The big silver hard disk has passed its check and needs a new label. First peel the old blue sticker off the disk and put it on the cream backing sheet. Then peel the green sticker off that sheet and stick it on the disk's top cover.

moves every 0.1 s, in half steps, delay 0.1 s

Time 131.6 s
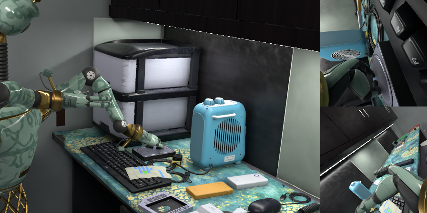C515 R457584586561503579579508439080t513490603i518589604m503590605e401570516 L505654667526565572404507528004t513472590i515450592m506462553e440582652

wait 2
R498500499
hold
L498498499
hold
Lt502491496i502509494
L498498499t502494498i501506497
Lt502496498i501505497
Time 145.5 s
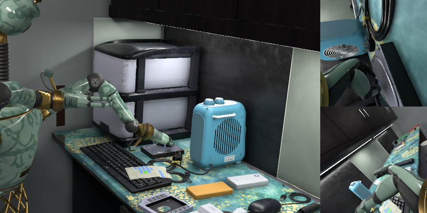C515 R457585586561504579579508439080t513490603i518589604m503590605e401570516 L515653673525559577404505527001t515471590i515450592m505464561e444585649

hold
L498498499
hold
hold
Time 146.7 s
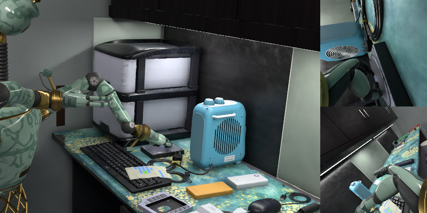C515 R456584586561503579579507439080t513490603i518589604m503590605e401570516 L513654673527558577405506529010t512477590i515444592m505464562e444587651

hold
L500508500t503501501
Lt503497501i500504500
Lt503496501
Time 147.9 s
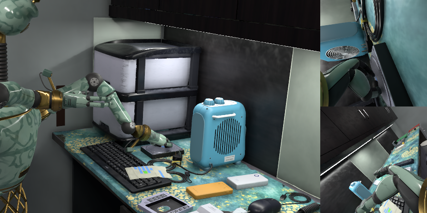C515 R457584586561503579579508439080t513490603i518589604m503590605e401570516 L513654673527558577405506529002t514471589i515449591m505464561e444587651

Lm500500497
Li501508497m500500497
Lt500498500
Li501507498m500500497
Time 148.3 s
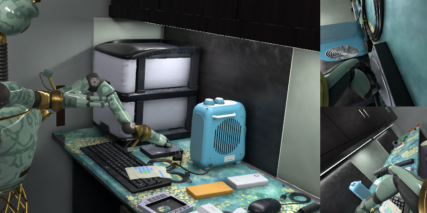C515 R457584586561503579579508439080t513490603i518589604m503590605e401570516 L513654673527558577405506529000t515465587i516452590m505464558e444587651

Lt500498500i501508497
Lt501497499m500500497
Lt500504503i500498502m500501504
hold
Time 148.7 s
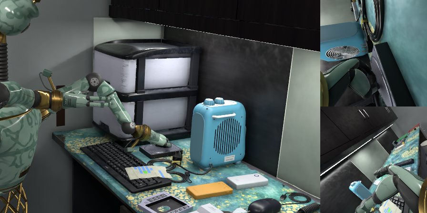C515 R457584586561503579579508439080t513490603i518589604m503590605e401570516 L513654673527558577405506529000t515464587i516454590m506464555e444587651

L498500500500500500500i499497503m500500504
Lt500504503m500500502
L501502504t500503502m500500502
hold
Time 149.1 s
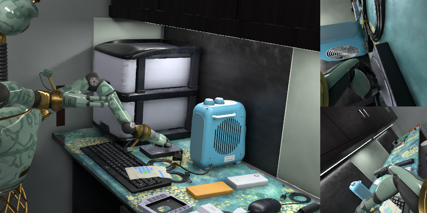C515 R457584586561503580579508439080t513490603i518589604m503590605e401570516 L513654673527558577405507529000t515468589i515451592m506464559e444587651

Lt500503502m500500502
Lt500508502i499495500m500499501
L496498501t500513503i499491500m500499501
L494492501498500500500t500515502i499490499
L487486505493500504500i499495499m500499501
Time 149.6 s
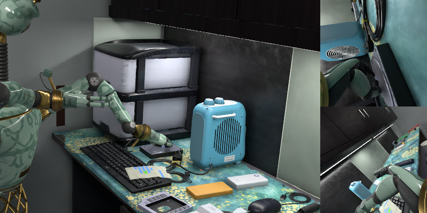C515 R457584586561504579579508439080t513490603i518589604m503590605e401570516 L513653673527559576405506529011t514477592i514444592m506464562e443586651

L481486507489502505500t500505499i500500499
L484490502t500497499
L493496498498500500500t500495499
Lt500495499
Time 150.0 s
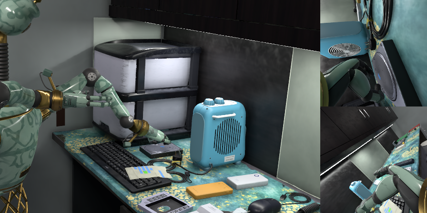C515 R456584586561504579579507439080t513490603i518589604m503590605e401570516 L511652674526563573405506530014t514480591i514444591m506463562e440583654

hold
hold
L496498501
hold
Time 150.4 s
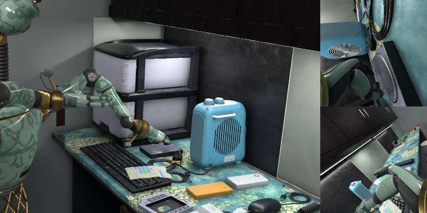C515 R457584586561504579579508439080t513490603i518589604m503590605e401570516 L511652674526563573405506530011t514477590i514444591m506463562e441583653

L496500499
L496500499
hold
hold
L500500500
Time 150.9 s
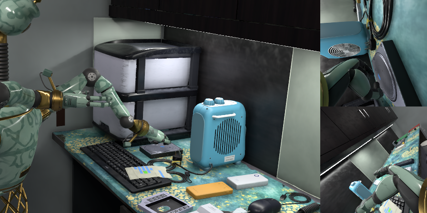C515 R457584586561504579579508439080t513490603i518589604m503590605e401570516 L511652674526563573405506529011t514477590i514444591m506463562e440583654

L502502500
L502506500
L498512499
L496514499
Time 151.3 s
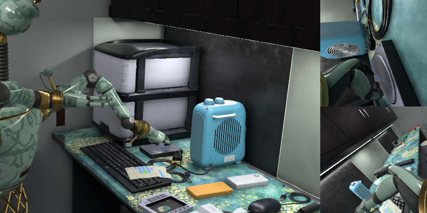C515 R457584586561504579579508439080t513490603i518589604m503590605e401570516 L512653674526563573405506529011t514477590i514444591m506463562e441584653

L498512499
hold
L498506500t502500501
Lt502502501i500501500
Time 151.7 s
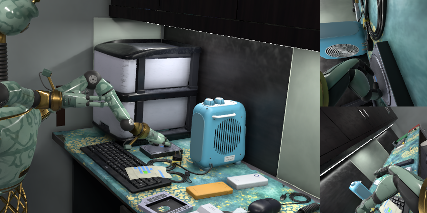C515 R456584586561503579579507439080t513490603i518589604m503590605e401570516 L511654674526563573405506529011t512477590i514444591m506463562e442585654

Lt502498499i501505498m500500498
Lt503493498i502509496m500500497
Lt503492498i502510496
Lt502493498m500500497
Lt502495499i501508498m500500497
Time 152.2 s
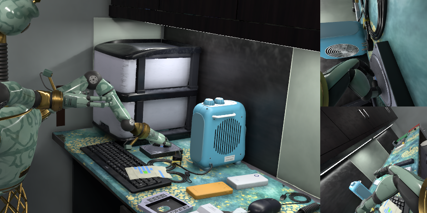C515 R457584586561504579579508439080t513490603i518589604m503590605e401570516 L512655674527563573405506529003t514471588i515448589m506463560e442585654

L494506499
Lt501497500i501507498m500500497
Lt501497500i501507498
Lt501496500i501508498m500500498
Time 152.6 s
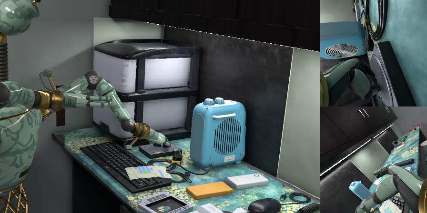C515 R457584586561503579579508439080t513490603i518589604m503590605e401570516 L512654674527563573405506529000t515467587i516451589m506463556e442585654

Lt501496499i501508498m500500498
Lt501496499m500500498
Li501508497m500499498
Lt499510504i499493503m500500506
L493500504t499513504i498488502
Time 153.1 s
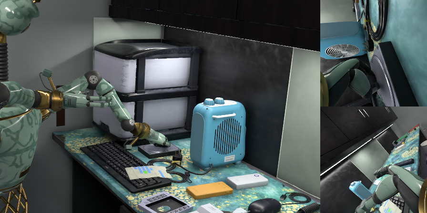C515 R457584586561503579579508439080t513490603i518589604m503590605e401570516 L512654674527563573405506529000t516464587i516454589m506463553e442585653

L493490504i498486502
L493486504500502500500t500510502i499490501m499500505
L488486501498502500500t500504500i500499500
L487488499t500501500i500503500
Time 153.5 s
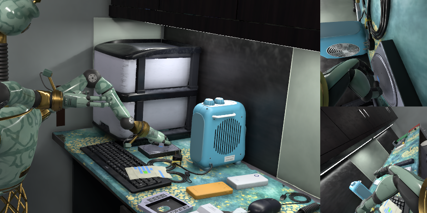C515 R457584587561504580579508439080t513490603i518589604m503590605e401570516 L511653674527564572405506530012t515477591i514441592m505463561e440583654

Lt500499500
R495500497 Li500502500
hold
hold
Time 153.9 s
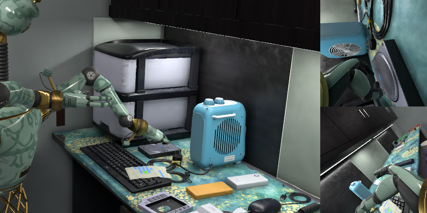C515 R457584586561503579579508439080t513490603i518589604m503590605e401570516 L510652674527564572405506530010t515477591i514444592m505463562e440582655

hold
L498506500500498498500
L498514500
L498516499
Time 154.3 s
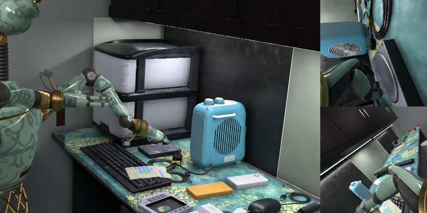C515 R457584586561504579579508439080t513490603i518589604m503590605e401570516 L510652674526564572405506530010t515477591i514444592m505463562e440583655

L498512499
L498508499
hold
hold
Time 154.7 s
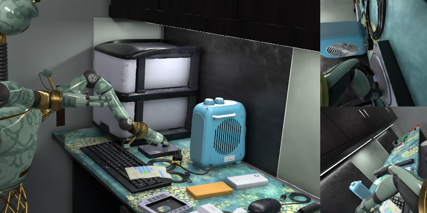C515 R456584586561503579579507439080t513490603i518589604m503590605e401570516 L510654674527564572405507529010t512476590i514444592m505464562e441585655

Lt503501501
Lt504501501
Lt503497501i501505500
Lt502496501
hold
L498508500i501505500
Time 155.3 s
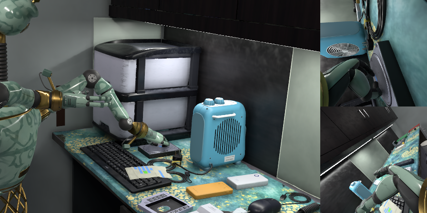C515 R456584586561503579579508439080t513490603i518589604m503590605e401570516 L510654674527564572405507529007t513474590i515447592m505464562e441585655

Lt502498500i501505500
Lt502502500i500503500
Lt502500499i501503498m500500499
Lt502497498i501506497m500500497
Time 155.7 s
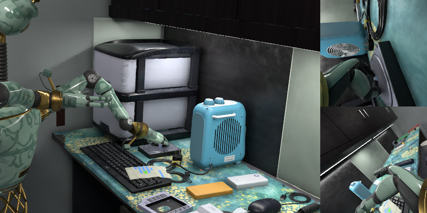C515 R457584586561503579579508439080t513490603i518589604m503590605e401570516 L511654674527564572405507529004t513473590i515448592m505464562e441585655

L496508501i501507497
Lt502496499m500500497
Lm500500497
hold
Lm500500497
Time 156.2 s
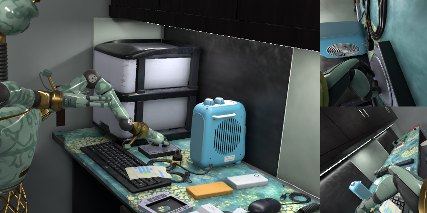C515 R456584586561503579579508439080t513490603i518589604m503590605e401570516 L511654674527564572405507529003t514472589i515449592m505463558e441585655

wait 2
Lt502493497i502510495m500500498
Lt502492497i502511495m500500498
L494508501
Lm500499498
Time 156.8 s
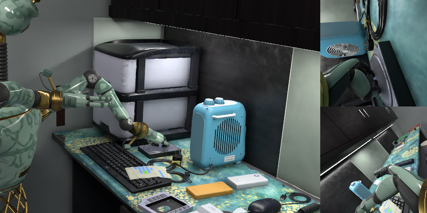C515 R456584586561503579579508439080t513490603i518589604m503590605e401570516 L511654674527564572405507529003t514472589i515449592m505463554e441585655

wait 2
L494508501499500502500t502488494i503515491
L496508501497500503500t502487494i503516491
L497508503493500504500t503487493
L495508503491500504500
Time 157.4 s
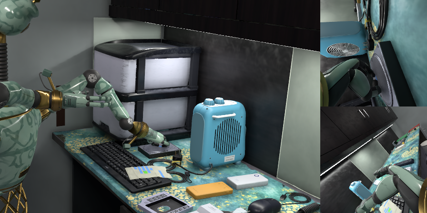C515 R456584586561503579579508439080t513490603i518589604m503590605e401570516 L511654674527565571405507529003t514471590i515449592m505462553e441585655

L495508503489500505500
L496508501489502507500
hold
hold
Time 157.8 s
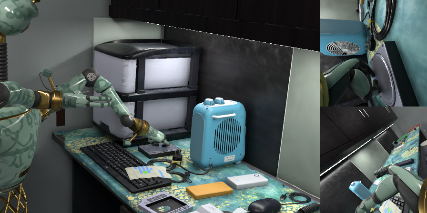C515 R456584586561503579579508439080t513490603i518589604m503590605e401570516 L511654674525571566405507529003t514471590i516449592m505462553e440584656

L494508501498500500500
hold
L496508501500500502500
hold
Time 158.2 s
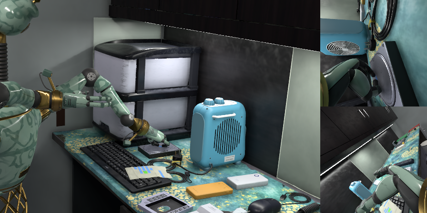C515 R457584586561503579579508439080t513490603i518589604m503590605e401570516 L511654674525572565405507529003t514471590i516449592m505462553e440584657

hold
Lt502485492i503518489
Lt502483490i503519487
hold
L494506501t503483490
hold
L496504501
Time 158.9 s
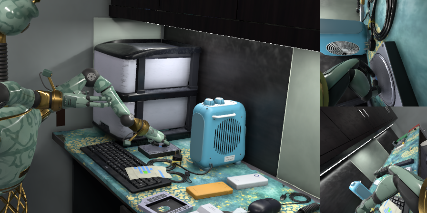C515 R457584586561503579579508439080t513490603i518589604m503590605e401570516 L511654674525571565405507529003t514471590i515449592m505462553e440584657

L496502501
hold
L494500501
hold
L496500501
hold
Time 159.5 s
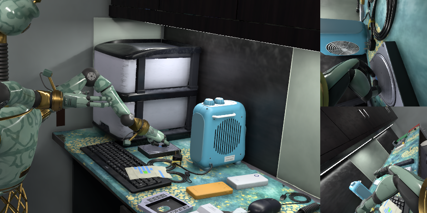C515 R457584586561504579579508439080t513490603i518589604m503590605e401570516 L510654674525572565405506529003t514471590i515449592m505462553e439583657

hold
Lt502484491i503518489
Lt503483489i504519487
L498498499
Li504519487
Lt501491496i501508497
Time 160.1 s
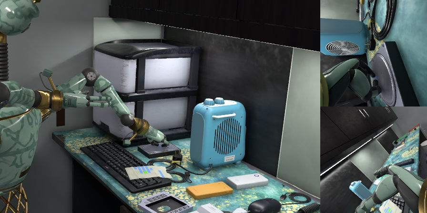C515 R457584586561504580579508439080t513490603i518589604m503590605e401570516 L510654675524572565405506529000t515466587i516457588m505462553e439583656

Lt500503503i499495504m500501507
hold
hold
L496494499t500505501i499494501m500500505
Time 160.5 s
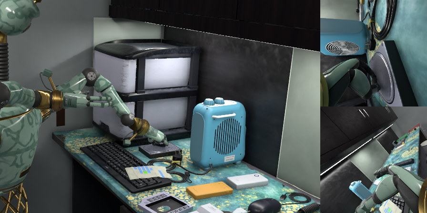C515 R457584586561504579579508439080t513490603i518589604m503590605e401570516 L510654674525572565405506529000t515468590i516453591m505464558e439583656

L496492499502500500500t499509501i498491500m500500503
L499490496512498497500i499492500e507502488
L501490494521498495500i499495500
L501492494522500497500
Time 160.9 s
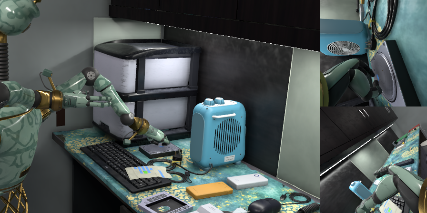C515 R457584586561504579579507439080t513490603i518589604m503590605e401570516 L510653674525569568404506529007t514475591i515446592m505464562e439582655

L501494494518500498500
hold
hold
L496498501
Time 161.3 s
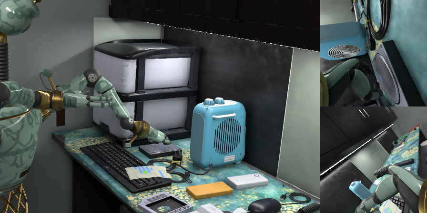C515 R457584586561504579579508439080t513490603i518589604m503590605e401570516 L511651674526559576404504529011t514477591i514444592m505464562e441583651

hold
L498500499
L498508499502500500500
L496516501
